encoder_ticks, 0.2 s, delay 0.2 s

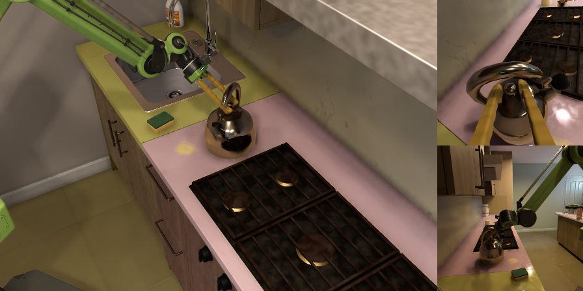R joints 27 49 138 -47 70 -106, 746 -548 161, -2 -77 -64, -100 2 0, 31. Torso joints 334. Camera -351 -1025 1069, 67 32 -67, 42 -91 -1
2351,2603,3616,1514,2847,840,31,334

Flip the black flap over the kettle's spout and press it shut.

2333,2573,3589,1553,2902,932,14,334
